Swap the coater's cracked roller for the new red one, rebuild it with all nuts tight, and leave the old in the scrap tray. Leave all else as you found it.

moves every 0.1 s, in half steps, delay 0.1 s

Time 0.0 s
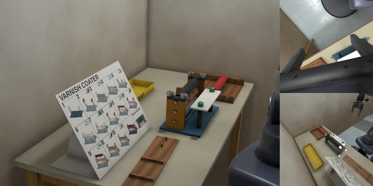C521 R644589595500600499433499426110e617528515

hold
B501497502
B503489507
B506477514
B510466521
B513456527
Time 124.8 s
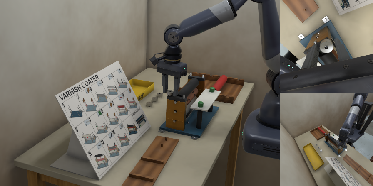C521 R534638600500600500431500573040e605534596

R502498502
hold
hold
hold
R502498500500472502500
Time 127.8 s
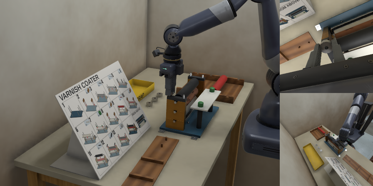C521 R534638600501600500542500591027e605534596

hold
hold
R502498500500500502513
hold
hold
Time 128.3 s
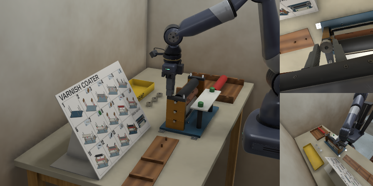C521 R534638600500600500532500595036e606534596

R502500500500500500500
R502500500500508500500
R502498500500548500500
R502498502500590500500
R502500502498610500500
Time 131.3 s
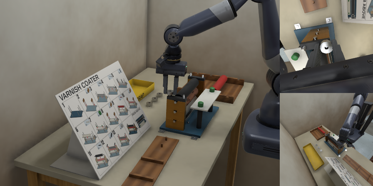C521 R534638600500600500403500526027e606534596

R502498500500388500500
R502498502500384500500
R502498502502384502500
R502498502502384502500
R502496502502384500500
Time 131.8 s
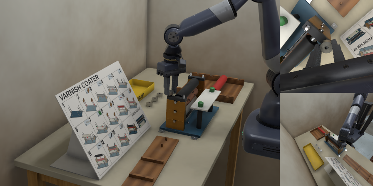C521 R534638600500600500436500423027e606534596

R502496500502384500500
R502496500500386502500
R502496500500384502500
R502496500502382502500
R502496500502384502500
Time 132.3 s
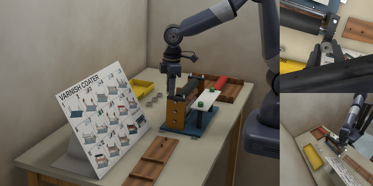C521 R534638600500600500528500404027e606534596

R502494500502386502500
R502494500502386502500
R502494500502384502500
R502494500502384502500
R502494500502386502500
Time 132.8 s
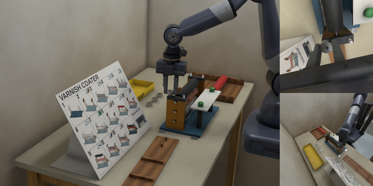C521 R534638600501600500598499479027e606534596

R502494500502384502500
R502494500502384502500
R502496500500392500500
R502498500500432500500
R502500500500476500500
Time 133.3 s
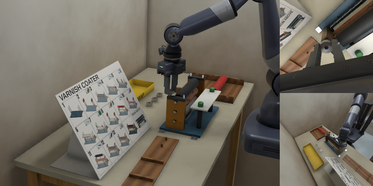C521 R534637600500600500568500573027e606534596

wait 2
R502498500
hold
R502488500
R502468500
R499456508500520500500
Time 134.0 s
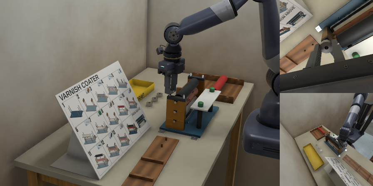C521 R534634600500600500566500575027e607533596

R492454521500552500500
R478464543498580500500
R463478568498600500500
R451492588500610500500
R447498598500612500500
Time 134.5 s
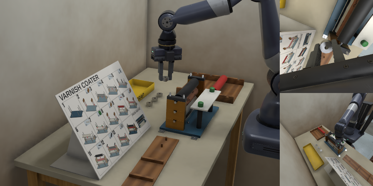C521 R526627614500600500600500508027e603535600

R447506598500610500500
R448518594500610500500
R454542583502610500500
R463570568502612500500
R472592552500612500500
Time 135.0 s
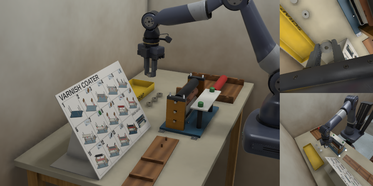C521 R513636638501600500557500418027e587546612

R481604537500610502500
R487608524500610502500
R493608513500610502500
R497598507500604500500
R499580504500596500500
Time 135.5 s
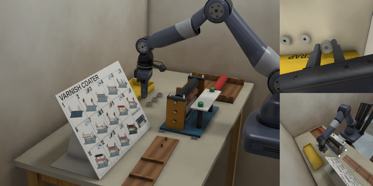C521 R509665644500600500460500408027e575559618

R502560502500570500500
R504544501500532502500
R502530498
hold
R502500500500498500517
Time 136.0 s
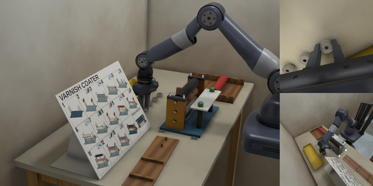C521 R509676644500600500433500426027e572564620

R502500500
hold
hold
hold
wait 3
R502466500
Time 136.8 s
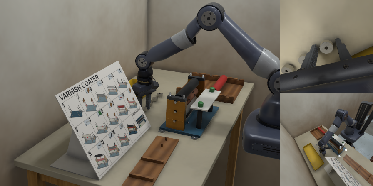C521 R509676644500600500434500425044e571565620

R502434500500502500540
R505404497500510500540
R507390493500520500540
R511380486500534500537
R517378477500548500500
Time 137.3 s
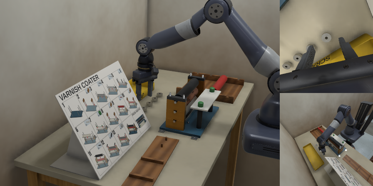C521 R510658644500600500428500431063e578556617

R530386461498556500500
R541400443498560500500
R553432424498560500500
R564462410498560498500
R572482399498562498500
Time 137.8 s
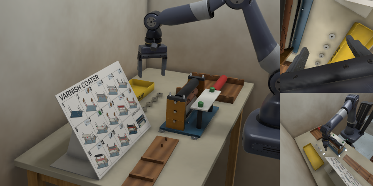C521 R518630631500600500403500475091e594541608

R570494397500560500500
R570502395500558500500
R567510405498552500500
R552526428498542500500
R530538457498528500500
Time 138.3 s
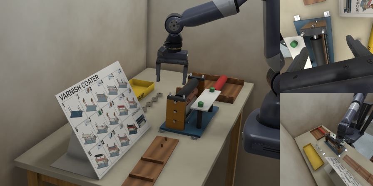C521 R538630601500600501405500532091e613531595

R514546480498514500500
R505544495
R502540500
R500530502
R500518502500500500500
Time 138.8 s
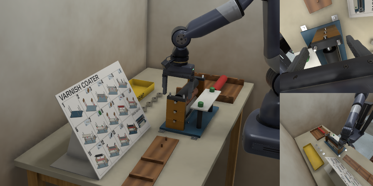C521 R540641597500600500409500541091e609533595

R502506500500500500460
R502500500500500500460
R502498500500500500460
R500498502500500500460
R502498500500500500490
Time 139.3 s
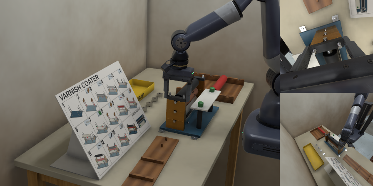C521 R540643597500600500409500541076e608533595

R502498500500500500490
R502498500500500500490
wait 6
R502498502
hold
hold
hold
R502480502
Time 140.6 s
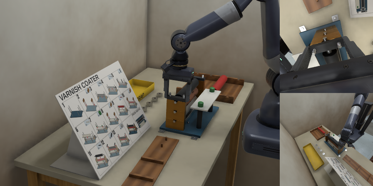C521 R540643598500600500409500541076e608533595

R502460502
R502450500
R503448496
R503450482
R503456462
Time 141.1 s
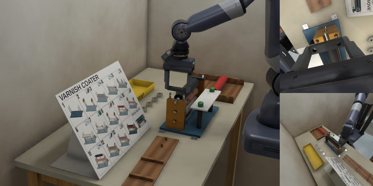C521 R540632597500600500409500541076e613531595

R506472426
R507490396
R508504381
R507512377
R507522375
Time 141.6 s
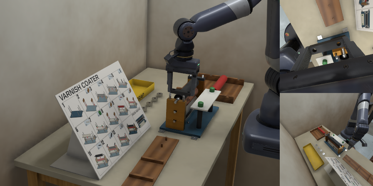C521 R542628572500600501409500541076e616531589

R509534378
R508550383
R506564391
R506582403
R504596421
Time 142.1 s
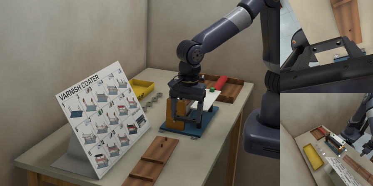C521 R543641541500600501409500541076e607535576

R505610442
R503614462
R502602480
R501584492
R500560500
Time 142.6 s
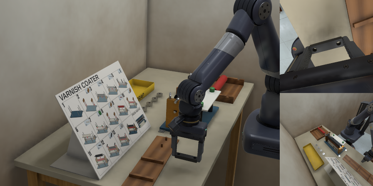C521 R544671528500600501409500541076e591549560

R502542502
R502522502
R502506502498500500516
hold
hold
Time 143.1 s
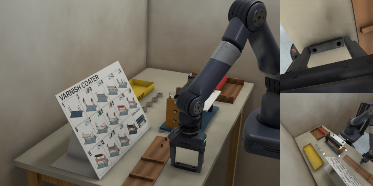C521 R544677528501600500409501541091e588552558

hold
hold
hold
R502474502
R502444502
R503414507
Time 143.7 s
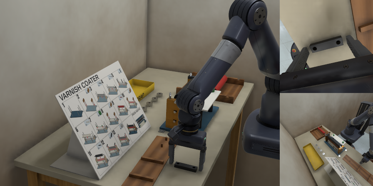C521 R544671529500600500409500541092e591549560

R503394515
R506384534
R510386553
R514396576
R518414591
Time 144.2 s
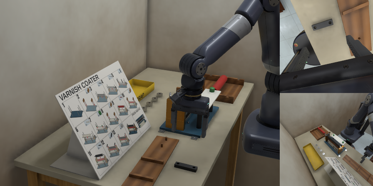C521 R545645537500600499409500541092e603538571

R521434606502500500500
R523448616
R522464622
R522476624
R523486628
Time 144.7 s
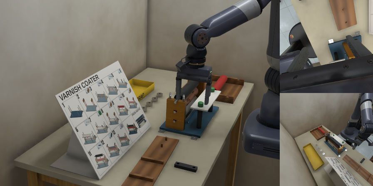C521 R551629570500600500409500541092e623529589

R524492631
R523498628
R522500630
R522500630
R522502630
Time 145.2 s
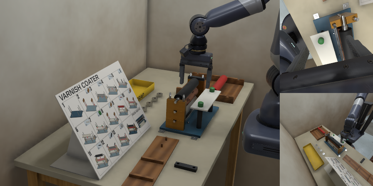C521 R557628601500600499409500541092e630528594

R522502632
R522502630
R522500632
R522502630
R523506628
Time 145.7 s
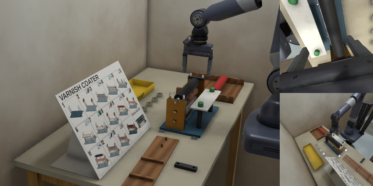C521 R564628635500600499409501541092e629528599

R521510618
R514526588504500501500
R509542559
R505546527
R502546511
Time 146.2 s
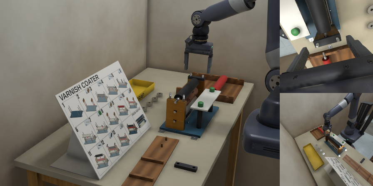C521 R568634658500600500409500541092e622530610

R500540502
R500532500
R500520500
R500504500500500500460
R502498500500500500460
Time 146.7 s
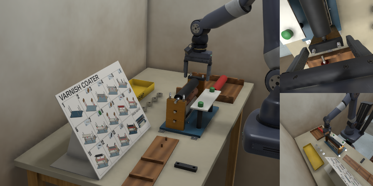C521 R568643659500600500409500541092e618532614

R502498500500500500460
R500500500500500500460
R500500500500500500490
R500500498500500500490
R502500498500500500490
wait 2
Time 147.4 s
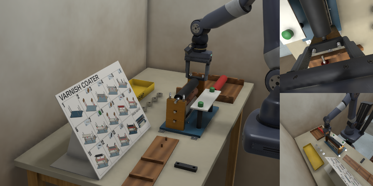C521 R568642659500600500409500541076e618532614

R500500500
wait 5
R500502500
hold
hold
R500484500
R500464500
R500448500
R501444496
R497450481
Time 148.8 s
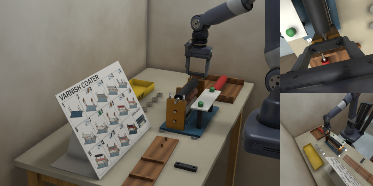C521 R568636659500600500409500541076e621531611

R495458460
R489472429
R485486397
R482496381
R482500377
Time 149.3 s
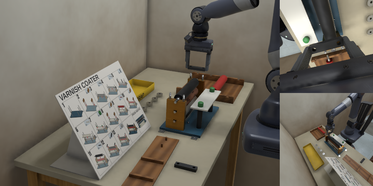C521 R565627644500600501409500541076e627528602

R480500376
R481500372
R481500374
R481500374
R479498372496500499500
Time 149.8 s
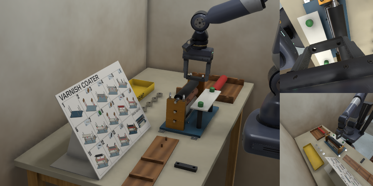C521 R560627611500600501409500541076e632528595

R480500376
R480504376
R479508372
R481518374
R480532380
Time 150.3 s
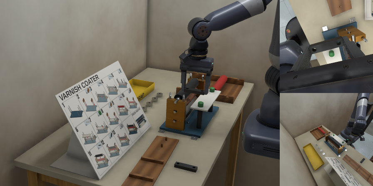C521 R554628577500600501409500541076e626528591

R481552386
R483570395
R486586414
R489602431
R491614451
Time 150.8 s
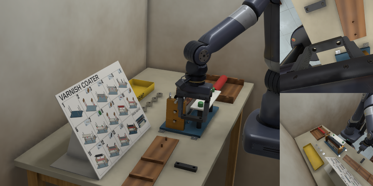C521 R549643548500600501409500541076e610534578

R494616468
R497600485
R499582494
R500560500
R502544502
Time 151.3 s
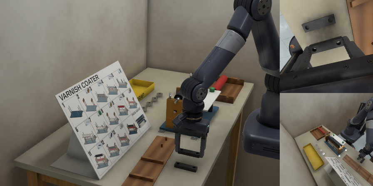C521 R548673539500600500409500541076e591547565

R502522502
R500506502500500500516
hold
hold
hold
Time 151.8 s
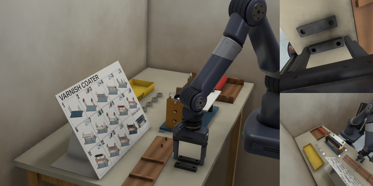C521 R547677540500600500409500541088e590549564

R502500500
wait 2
R502476500
R502446502500500502468
R503414507
R504394513
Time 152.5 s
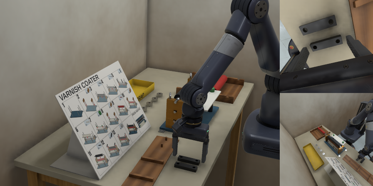C521 R548669540500600500409500541085e596543568

R503384529
R504382545
R506394568
R508410587
R509430603
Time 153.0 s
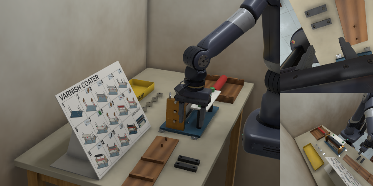C521 R548642549499600500409499541060e611533579

R509446616
R508466622
R509480628
R510492632
R508498630
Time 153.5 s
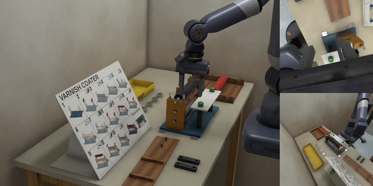C521 R551629580500600499409500541060e624529591

R508500630
R508504630
R508510630
R508520620
R507534593
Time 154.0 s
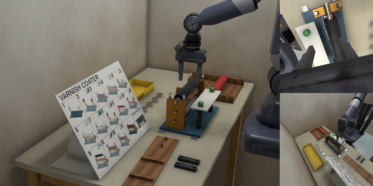C521 R553629617500600499409500541060e624529599

R503548560
R501556529
R502558511
R502554502
R500544500
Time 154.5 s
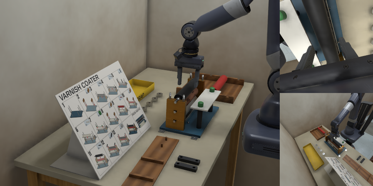C521 R554641628500600499409500541060e617531603

R500524500
R502508500502500500460
R502500500500500500460
R500498500500500500460
R500498500500500500460
